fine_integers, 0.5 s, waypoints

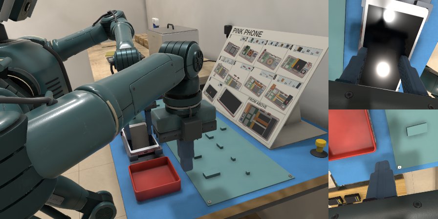R 369 -349 74, 0 0 -100, 100 -1 0, 0. L 323 -105 35, 1 0 -100, -100 2 -1, 50. Base. Camera 222 -734 376, 26 88 -40, 95 -31 -9
36941,-34879,7411,22295,22075,-11,0,32332,-10519,3498,-21983,22351,-196,4997,0,0,0

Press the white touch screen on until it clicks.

36961,-34881,7379,22300,22075,-16,0,32370,-10400,2177,-21916,22317,-190,5014,-15,2,1
